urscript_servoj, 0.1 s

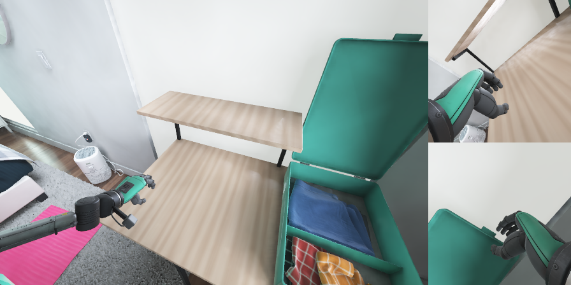R joints 87 63 -47 84 44 -60 31, 627 -464 654, 62 -17 -77, 73 -22 64, 36, tips 15 21 125, 21 72 125, 4 72 125, -13 73 122, -27 74 110. L joints -8 77 -30 117 -15 -23 80, 431 302 135, 37 -2 -93, -90 26 -36, 40, tips 15 -19 124, 21 -74 125, 4 -75 125, -13 -74 122, -28 -77 109. Torso joints 365. Base. Head 6 37. Camera 98 9 675, 77 8 -63, 11 -99 0
servoj([1.5127, 1.1075, -0.8200, 1.4738, 0.7696, -1.0501, 0.5426]) # right
rq_move(160) # right
set_thumb([0.015, 0.021, 0.125]) # right
set_index([0.021, 0.072, 0.125]) # right
set_middle([0.004, 0.072, 0.125]) # right
set_ring([-0.013, 0.073, 0.122]) # right
set_little([-0.027, 0.074, 0.110]) # right
servoj([-0.1452, 1.3393, -0.5230, 2.0390, -0.2635, -0.3966, 1.3929]) # left
rq_move(147) # left
set_thumb([0.015, -0.019, 0.124]) # left
set_index([0.021, -0.074, 0.125]) # left
set_middle([0.004, -0.075, 0.125]) # left
set_ring([-0.013, -0.074, 0.122]) # left
set_little([-0.028, -0.077, 0.109]) # left
set_torso([0.365])
set_base([0.000, 0.000, 0.0000])
set_head([0.1069, 0.6526])

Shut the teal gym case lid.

servoj([1.5141, 1.0938, -0.8224, 1.4543, 0.7631, -1.0412, 0.5365]) # right
set_thumb([0.015, 0.022, 0.125]) # right
set_middle([0.004, 0.072, 0.126]) # right
set_ring([-0.013, 0.074, 0.122]) # right
set_little([-0.027, 0.075, 0.110]) # right
rq_move(146) # left
set_thumb([0.015, -0.018, 0.124]) # left
set_base([0.000, 0.000, 0.0002])
set_head([0.1084, 0.6553])
